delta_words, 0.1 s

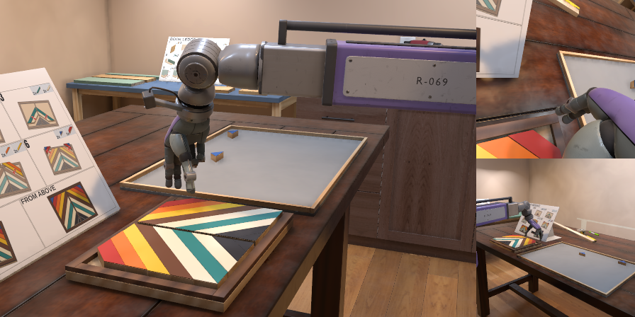R -100 323 991, 8 97 -23, -37 24 90, 93, tips 16 -9 122, 24 104 119, 6 103 123, -8 32 78, -18 32 70. Base. Camera 392, 0 27 96, 100 -1 0

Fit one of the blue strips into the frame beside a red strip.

R right 1 away 4 ccw 1t499505500i500497501m500495500r500500499l501500501 B500500500
